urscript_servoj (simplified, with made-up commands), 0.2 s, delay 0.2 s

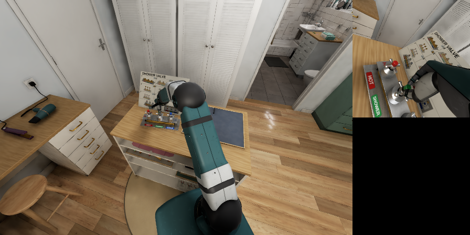R joints -5 44 86 12 0, 715 72 128, 3 0 -100, 100 8 3, 4, tips 15 33 124, 15 61 125, 6 45 63. Torso joints 659. Base. Head -16 46. Camera -8 150 775, 68 -19 -71, -28 -96 0
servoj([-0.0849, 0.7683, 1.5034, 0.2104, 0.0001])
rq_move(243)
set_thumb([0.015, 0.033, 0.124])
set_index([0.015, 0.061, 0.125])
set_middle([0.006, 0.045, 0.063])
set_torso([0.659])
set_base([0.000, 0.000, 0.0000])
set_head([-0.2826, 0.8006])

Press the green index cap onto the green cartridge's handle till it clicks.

servoj([-0.0846, 0.7767, 1.5043, 0.2016, -0.0007])
rq_move(255)
set_thumb([0.016, 0.043, 0.121])
set_index([0.016, 0.052, 0.122])
